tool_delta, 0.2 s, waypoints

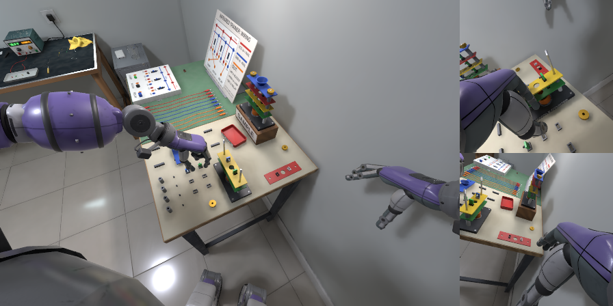R 322 404 154, -17 98 -3, -16 0 99, 96, tips 15 -12 123, 21 106 124, 4 106 125, -13 107 122. L -98 482 290, 8 98 -16, -95 3 -30, 14, tips 15 -26 124, 15 -67 125, 7 -42 71, -10 -40 66. Base. Camera 606, 0 82 58, 100 0 0

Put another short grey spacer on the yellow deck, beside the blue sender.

R500500500500500500500t500500500i500500500r500500500 L478549515497510509499t500500500i500500500m500500501 B500500500
